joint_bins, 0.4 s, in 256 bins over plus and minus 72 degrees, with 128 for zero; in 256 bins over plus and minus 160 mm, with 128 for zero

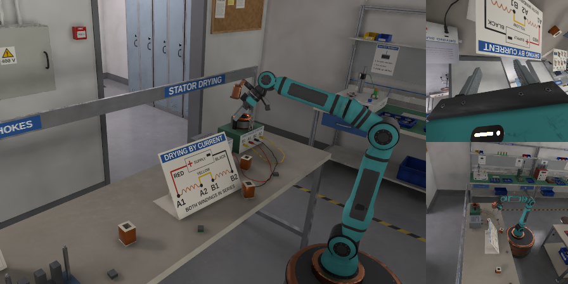R joints -26 -9 90 20 68 -21, 569 329 371, 32 51 -79, -73 67 13, 70. Base. Camera -643 1427 949, 72 -57 -40, -60 -80 6

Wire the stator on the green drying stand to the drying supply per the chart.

127 120 131 104 129 155 208 128 128 128
